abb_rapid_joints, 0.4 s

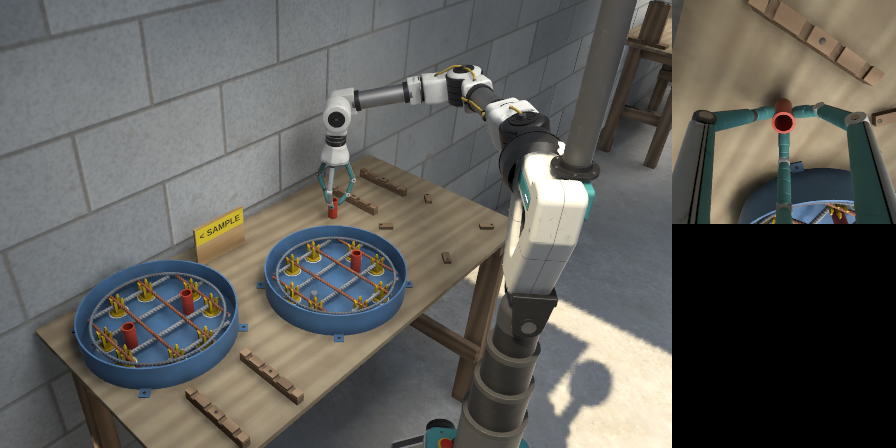R joints 73 79 -85 83 -92 77 41, 471 -521 51, 0 0 -100, -80 60 0, 23, tips 0 -19 198, 15 9 199, -15 9 199. Torso joints 389. Base. Camera 348 1041 1073, 6 -82 -57, -99 -10 4
MoveAbsJ [73.0,79.1,-85.0,83.0,-92.1,76.8,40.9], vmax, fine, tool0;
g_MoveTo 23.3;
Set_thumb [0.0,-18.7,198.3];
Set_index [15.3,8.7,198.7];
Set_middle [-15.5,9.0,198.5];
Set_torso [389.4];
Set_base [0.0,0.0,0.0];

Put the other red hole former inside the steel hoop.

MoveAbsJ [77.1,79.5,-81.8,88.1,-92.6,84.2,45.4], vmax, fine, tool0;
g_MoveTo 8.3;
Set_thumb [0.0,-7.4,195.1];
Set_index [-1.6,-1.3,192.4];
Set_middle [1.1,-1.1,192.3];
Set_base [0.0,0.1,0.0];
